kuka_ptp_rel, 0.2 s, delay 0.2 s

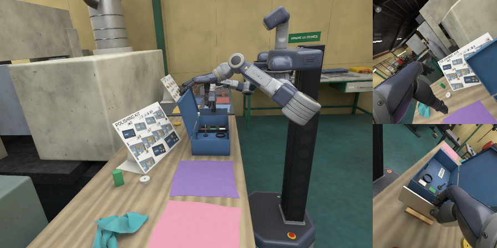R joints 70 59 -72 90 94 -96 -73, 414 -271 121, 0 0 -100, -2 100 0, 0, tips 15 40 124, 23 51 125, 6 51 125, -10 42 56, -22 42 51. L joints 90 86 -57 122 71 -67 33, 460 329 373, 42 1 -91, -91 -1 -42, 96, tips 15 12 123, 21 -106 124, 4 -106 125, -13 -107 122, -28 -104 102. Torso joints 600. Base. Camera 310 1266 603, 19 -92 -35, -98 -18 -8

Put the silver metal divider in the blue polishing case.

R: PTP_REL {A1 0.53, A2 1.76, A3 0.54, A4 1.41, A5 2.04, A6 -0.62, A7 1.63}
L: PTP_REL {A1 0.02, A2 -0.10, A3 -0.12, A4 0.07, A5 -0.13, A6 0.06, A7 0.01}
